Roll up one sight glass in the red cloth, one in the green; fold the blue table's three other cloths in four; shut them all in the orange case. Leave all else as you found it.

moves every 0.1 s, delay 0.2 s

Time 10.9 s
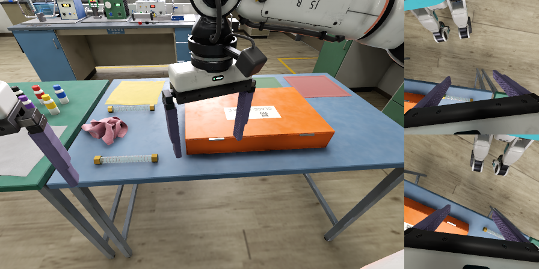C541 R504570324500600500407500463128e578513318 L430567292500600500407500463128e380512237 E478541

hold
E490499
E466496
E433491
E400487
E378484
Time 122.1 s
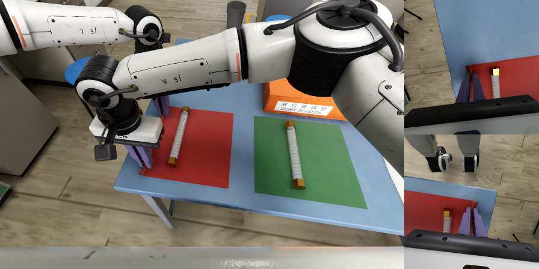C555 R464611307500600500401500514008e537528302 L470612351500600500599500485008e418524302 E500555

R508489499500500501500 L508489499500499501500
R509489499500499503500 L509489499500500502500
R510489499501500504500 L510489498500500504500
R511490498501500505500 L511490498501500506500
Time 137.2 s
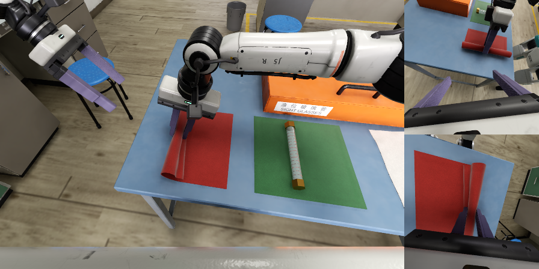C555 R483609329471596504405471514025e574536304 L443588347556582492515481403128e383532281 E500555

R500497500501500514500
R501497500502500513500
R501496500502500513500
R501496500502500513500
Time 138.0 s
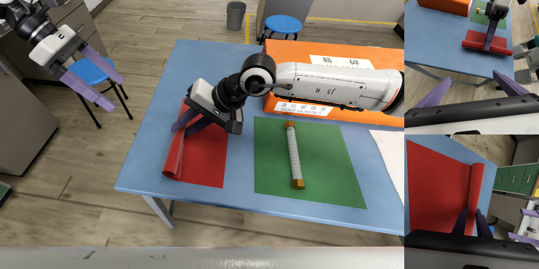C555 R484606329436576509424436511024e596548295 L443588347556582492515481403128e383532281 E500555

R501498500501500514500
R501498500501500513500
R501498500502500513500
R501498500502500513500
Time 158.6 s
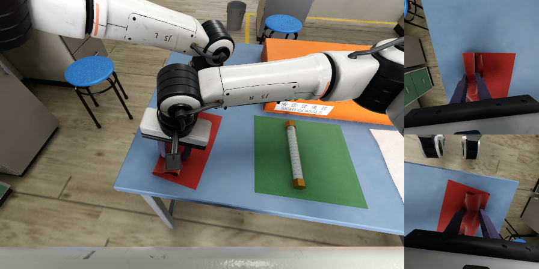C555 R482611313485598516403483514044e567540305 L485610339469595504594531487025e446515304 E500555

R500500500500500500503
R500500500500500500503
R500500500500500500503
hold
R500500500500500500497
hold
R500500500500500500495
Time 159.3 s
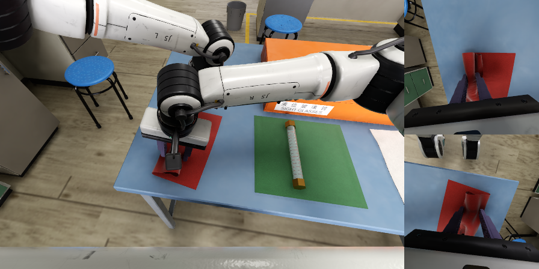C555 R482611313485598516403483514047e567540305 L485610339469595504594531487025e446515304 E500555

R500500500500500500495
R500500500500500500495
R500500500500500500495
R500500500500500500495
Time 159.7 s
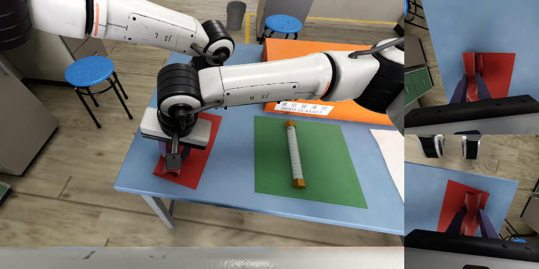C555 R482611313485598516403483514037e567540305 L485610339469595504594531487025e446515304 E500555

R500500500500500500495
R500500500500500500495
R500500500500500500495
R500500500500500500495
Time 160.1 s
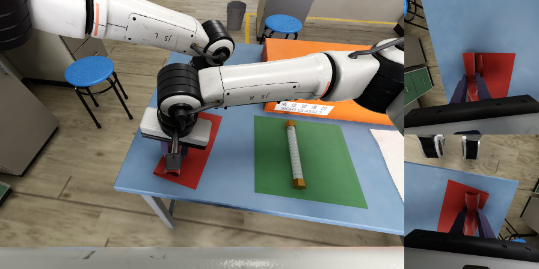C555 R482611313485598516403483514028e567540305 L485610339469595504594531487025e446515304 E500555

hold
R500501499500500500495
L500499500500501500500
hold
R500500500 L500500501
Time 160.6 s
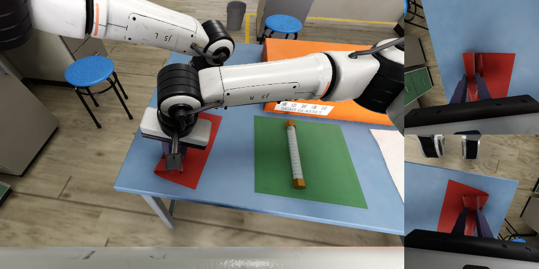C555 R482611313485597516403482514025e567540305 L485610339469595504594531487025e446515304 E500555

L500500501
hold
hold
R500499499500500499500 L500498501500500499500
R500498499500500498500 L499497501500500498500
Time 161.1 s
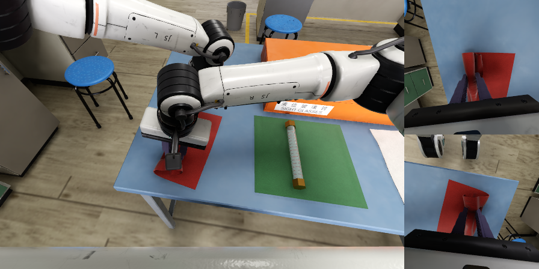C555 R482611313485598516403482514025e567540305 L485610339469595504594531486025e446515304 E500555

R499495500499500496500 L499494501500501497500
R499492500499500495500 L499492501500501496500
R498490500499500494500 L498490501499500495500
R497489500499500494500 L497488501499500494500e484489497
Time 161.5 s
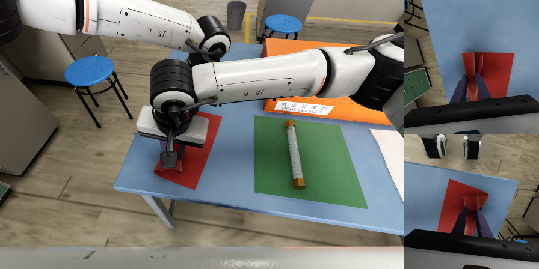C555 R481609313490598515402487514025e563538305 L485608339474596504595527486025e442513303 E500555

R496489500499500494500 L496488501500501494500
R496489499500500495500 L496488501500501495500
R497490500500500496500 L496489501499500496500
R497491500499500496500 L497491502499500497500
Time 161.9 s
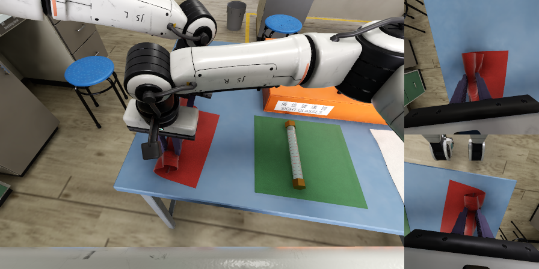C555 R480605313497599514401495515025e558535306 L484604339481598503597519486025e437510302 E500555

R498494499 L497494501500500498500
R499496499 L498496501500500498500
R500498499500500499500
R500500500
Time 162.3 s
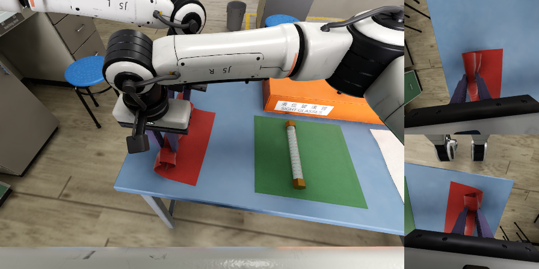C555 R479601313502599514401500515025e553532305 L482601339486599502598514486025e432508302 E500555

hold
R500500499
hold
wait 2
R500501499500500502500 L500500501501501502500
